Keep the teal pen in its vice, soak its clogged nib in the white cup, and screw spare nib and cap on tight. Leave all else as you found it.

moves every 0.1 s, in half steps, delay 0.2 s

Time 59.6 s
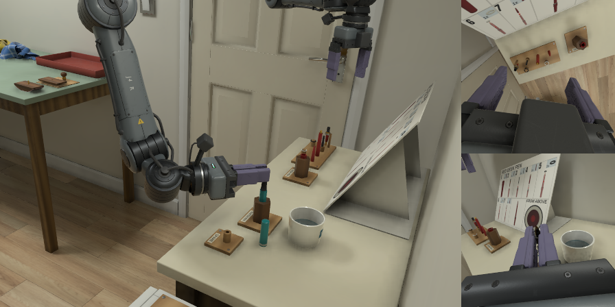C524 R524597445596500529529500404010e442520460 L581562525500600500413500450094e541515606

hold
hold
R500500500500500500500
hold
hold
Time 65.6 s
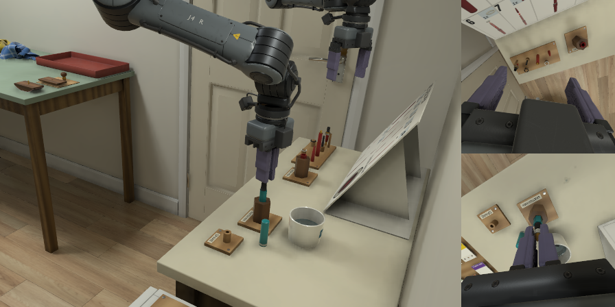C524 R523600444500600500584500554010e451515451 L581562525500600500413500450094e541515606

hold
R502500500500492500500
R502500500500454500500
R500500500500414500500
R500500498500398500500e503472464
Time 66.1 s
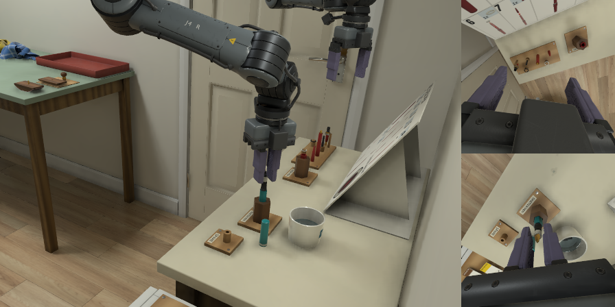C524 R523601444499600500590500544020e451515451 L581562525500600500413500450094e541515606

R500500500500394500500
R500498500500392500500
R498500500500394500500
R500500500500394500500
R500500502502394500500
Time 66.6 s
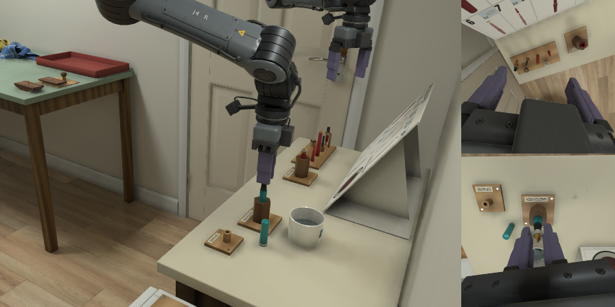C524 R523600444500600500522501597020e452510443 L581562525500600500413500450094e541515606

R502500500502394500500
R500500500500394500500e515470472
R500498500500394500500
R500498500500394500500
R500500500500394500500
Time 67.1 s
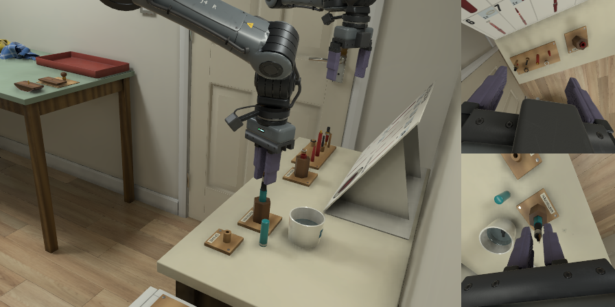C524 R523601445500600500422500563020e456501435 L581562525500600500413500450094e541515606

R500500500500394500500
R500500500500394500500
R500500500500394500500
R500500502500394500500
R500500500500394500500e526466481
